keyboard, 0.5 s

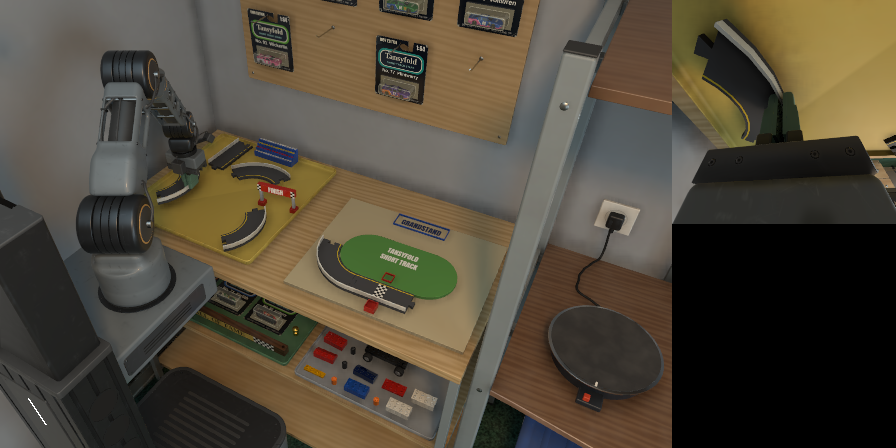R -420 936 1278, 0 100 1, 94 0 -35, 3. Base. Camera 975, 0 65 76, 100 0 0

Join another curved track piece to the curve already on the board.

> r20
